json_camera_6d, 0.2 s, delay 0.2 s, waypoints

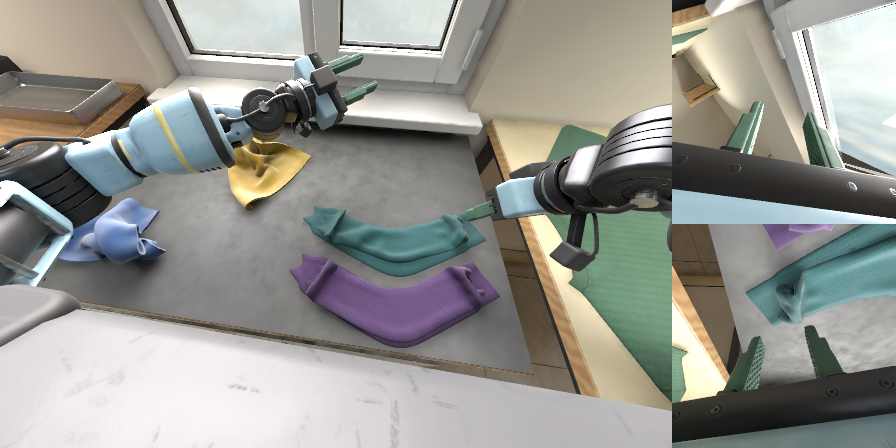R 274 -20 405, -6 18 98, -99 12 -8, 46. L 52 -288 430, 85 -49 20, -49 -87 -9, 46. Base. Head 9 57. Camera 589, 0 -54 -84
{"right": {"position": [0.274, -0.020, 0.405], "rotation": [0.133, 0.977, -0.167, -0.989, 0.121, -0.082], "gripper": 0.046}, "left": {"position": [0.052, -0.288, 0.430], "rotation": [-0.221, 0.023, 0.975, -0.485, -0.870, -0.090], "gripper": 0.046}, "base": [0.000, 0.000, 0.000], "head": [0.149, 1.001]}

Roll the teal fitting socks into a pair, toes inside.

{"right": {"position": [0.250, -0.019, 0.405], "rotation": [0.067, 0.974, -0.214, -0.997, 0.057, -0.054], "gripper": 0.046}, "left": {"position": [0.051, -0.291, 0.425], "rotation": [-0.442, -0.461, 0.770, -0.312, -0.725, -0.614], "gripper": 0.046}, "base": [-0.001, 0.000, 0.000], "head": [0.150, 1.000]}
